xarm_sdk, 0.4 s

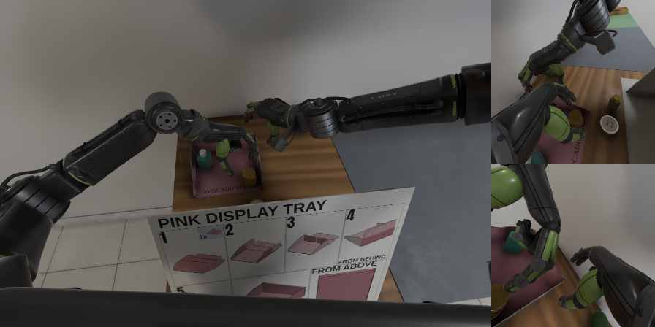R 532 -22 109, 25 22 -94, 67 67 33, 76, tips 15 1 124, 24 92 125, 7 92 125, -10 40 66, -21 39 60. L 404 24 116, -33 -33 -89, -70 72 0, 56, tips 15 -11 124, 24 -82 125, 6 -83 125, -10 -41 66, -21 -39 60. Base. Head 2 56. Camera 95 3 575, 56 2 -83, 3 -100 0
right.set_servo_cartesian([532.1, -21.5, 108.6, 160.6, 1.3, 134.4])
right.set_gripper_position(670)
right.move_thumb(15.1, 1.4, 124.2)
right.move_index(24.0, 92.1, 125.3)
right.move_middle(6.5, 92.2, 125.1)
right.move_ring(-9.8, 39.9, 65.9)
right.move_little(-21.4, 38.8, 59.8)
left.set_servo_cartesian([404.4, 23.5, 116.4, -180.0, -27.7, -135.8])
left.set_gripper_position(496)
left.move_thumb(15.2, -11.4, 124.4)
left.move_index(24.1, -82.1, 125.1)
left.move_middle(6.3, -82.6, 125.4)
left.move_ring(-9.7, -40.6, 66.2)
left.move_little(-21.4, -39.4, 59.8)
base.move(0.0, 0.0, 0.0)
head.move(2.0, 55.7)

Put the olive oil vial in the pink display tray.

right.set_servo_cartesian([548.6, -60.0, 107.5, 161.4, 10.6, 148.7])
right.set_gripper_position(672)
right.move_thumb(15.2, 1.3, 124.2)
right.move_index(24.0, 92.3, 125.2)
right.move_middle(6.5, 92.4, 125.1)
right.move_ring(-9.8, 39.8, 65.8)
right.move_little(-21.4, 38.8, 59.7)
left.set_servo_cartesian([367.5, -52.7, 109.7, -179.7, -28.1, -149.5])
left.set_gripper_position(498)
left.move_thumb(15.2, -11.5, 124.4)
left.move_index(24.1, -82.0, 125.1)
left.move_middle(6.3, -82.5, 125.4)
left.move_ring(-9.7, -40.6, 65.5)
left.move_little(-21.3, -39.4, 59.8)
base.move(0.0, -0.1, 0.0)
